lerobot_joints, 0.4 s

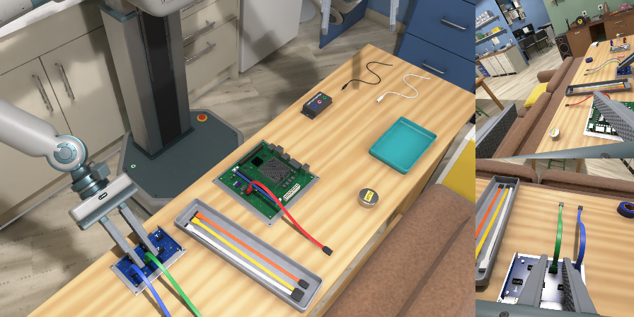R joints 50 90 -80 115 -162 27 74, 579 -555 40, 78 0 -62, 0 -100 0, 25. L joints 46 23 -19 124 -117 76 -12, 630 41 327, 52 -80 -31, -85 -46 -23, 128. Torso joints 689. Camera 977 -720 832, -43 47 -77, 73 68 2
{"right_j1.pos": 49.9, "right_j2.pos": 89.5, "right_j3.pos": -80.3, "right_j4.pos": 115.0, "right_j5.pos": -162.1, "right_j6.pos": 26.9, "right_j7.pos": 73.9, "right_grip.pos": 19, "left_j1.pos": 46.0, "left_j2.pos": 23.2, "left_j3.pos": -18.6, "left_j4.pos": 124.2, "left_j5.pos": -116.5, "left_j6.pos": 76.2, "left_j7.pos": -11.7, "left_grip.pos": 100, "t1.pos": 688.5}

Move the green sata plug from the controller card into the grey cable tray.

{"right_j1.pos": 49.9, "right_j2.pos": 89.6, "right_j3.pos": -80.3, "right_j4.pos": 115.0, "right_j5.pos": -161.8, "right_j6.pos": 26.9, "right_j7.pos": 73.6, "right_grip.pos": 0, "left_j1.pos": 46.0, "left_j2.pos": 23.2, "left_j3.pos": -18.6, "left_j4.pos": 124.2, "left_j5.pos": -116.5, "left_j6.pos": 76.2, "left_j7.pos": -11.7, "left_grip.pos": 100, "t1.pos": 688.5}
